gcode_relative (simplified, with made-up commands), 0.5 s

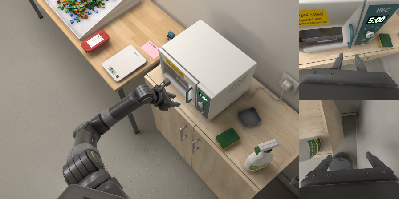R 642 -234 173, 0 0 -100, 0 -100 0, 110. L 552 389 138, 62 -17 -77, -25 -97 1, 37. Camera 179 -119 1297, 22 44 -87, 78 -61 -12

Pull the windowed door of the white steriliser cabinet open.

T1 G91 G1 X0.4 Y-0.1 Z-0.3
T2 G91 G1 X51.6 Y-17.8 Z-20.3 A0.4 B-0.1 C-0.6 S37.5
